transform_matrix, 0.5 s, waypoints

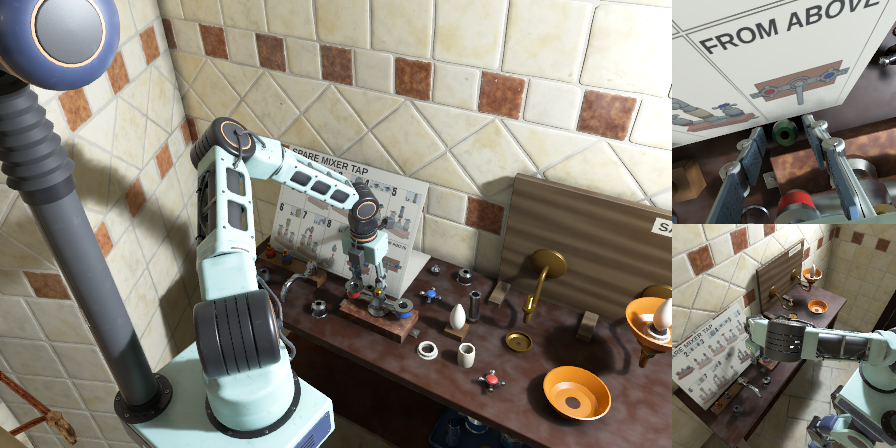R 533 156 24, 8 0 -100, 12 -99 1, 50. Camera -255 -458 991, 59 53 -61, 64 -77 -6
matrix: 0.990 0.115 0.078 0.533 0.115 -0.993 0.004 0.156 0.078 0.005 -0.997 0.024; gripper: 0.050

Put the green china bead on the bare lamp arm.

gripper: 0.022
